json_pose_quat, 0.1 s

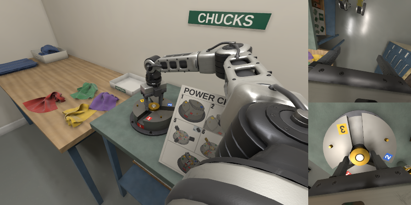R 433 -512 942, 0 0 -100, -40 -92 0, 66. L 357 188 1308, 0 0 -100, 0 100 0, 110. Base. Head -53 36. Camera 93 -70 1358, 49 -65 -58, -79 -61 0
{"right": {"position": [0.433, -0.512, 0.942], "rotation": [0.002, 0.979, -0.202, 0.001], "gripper": 0.066}, "left": {"position": [0.357, 0.188, 1.308], "rotation": [0.000, -0.001, 1.000, 0.000], "gripper": 0.110}, "base": [0.000, 0.000, 0.000], "head": [-0.919, 0.621]}

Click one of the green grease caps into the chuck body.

{"right": {"position": [0.433, -0.512, 0.947]}, "head": [-0.918, 0.620]}
